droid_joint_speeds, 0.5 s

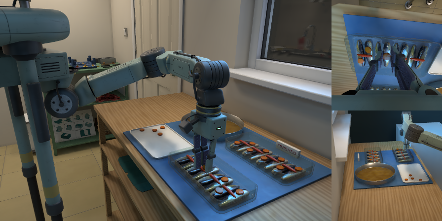R joints 24 110 89 89 -110 -91 -104, 407 -511 83, 0 0 -100, 17 99 0, 20. Torso joints 617. Base. Camera -75 -880 451, 63 70 -34, 74 -67 0

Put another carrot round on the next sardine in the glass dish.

[-0.01, -0.06, 0.04, 0.05, 0.06, 0.05, -0.03, 0.85, 0.000, 0.000, 0.000, 0.000]
